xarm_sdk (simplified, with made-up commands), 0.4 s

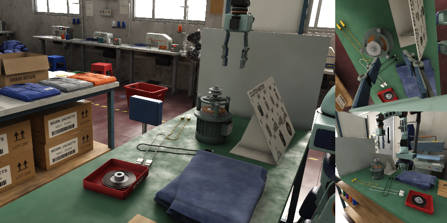R 439 -94 360, 0 0 -100, -100 3 0, 60. Base. Camera 64 1067 520, 48 -82 -31, -86 -51 5
arm.set_servo_cartesian([438.8, -94.2, 360.2, 179.9, -0.2, -91.5])
arm.set_gripper_position(371)
base.move(0.0, 0.0, 0.0)

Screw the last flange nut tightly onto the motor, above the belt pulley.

finish()
